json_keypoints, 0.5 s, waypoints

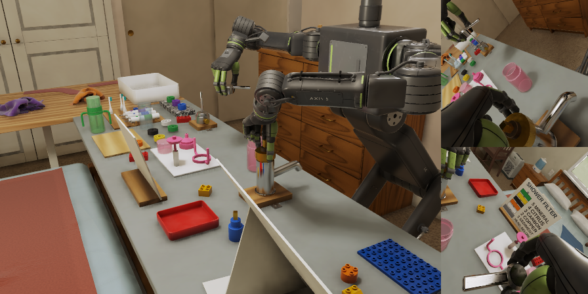R 395 -234 223, 1 0 -100, 92 40 1, 30, tips 14 24 124, 23 69 125, 6 69 125, -10 43 56, -22 42 50. L 462 117 139, -1 0 -100, 28 96 0, 56, tips 15 -11 125, 23 -82 126, 6 -82 125, -10 -40 66, -21 -39 60. Base. Camera 975 949 546, -39 -84 -37, -90 43 -4
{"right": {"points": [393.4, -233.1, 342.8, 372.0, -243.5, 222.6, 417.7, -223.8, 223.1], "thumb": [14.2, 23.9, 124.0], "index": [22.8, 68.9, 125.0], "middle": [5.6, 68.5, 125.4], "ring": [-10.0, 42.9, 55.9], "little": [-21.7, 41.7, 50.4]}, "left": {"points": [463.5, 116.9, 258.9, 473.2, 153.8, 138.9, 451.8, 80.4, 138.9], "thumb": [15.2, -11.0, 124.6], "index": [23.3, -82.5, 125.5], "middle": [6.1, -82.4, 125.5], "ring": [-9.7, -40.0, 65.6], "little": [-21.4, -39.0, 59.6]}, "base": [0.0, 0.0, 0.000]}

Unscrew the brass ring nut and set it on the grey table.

{"right": {"points": [393.4, -234.1, 342.7, 378.8, -241.4, 222.6, 410.8, -227.5, 222.9], "thumb": [15.9, 50.0, 116.0], "index": [21.1, 54.8, 121.0], "middle": [5.5, 54.6, 120.1], "ring": [-10.1, 43.2, 55.8], "little": [-21.1, 40.9, 51.0]}, "left": {"points": [463.3, 115.6, 259.4, 500.9, 120.8, 139.3, 425.4, 110.6, 139.4], "thumb": [15.4, -10.6, 124.6], "index": [23.3, -83.0, 125.5], "middle": [6.3, -82.9, 125.4], "ring": [-9.8, -39.9, 66.0], "little": [-21.2, -39.0, 59.7]}, "base": [0.0, -0.1, 0.000]}
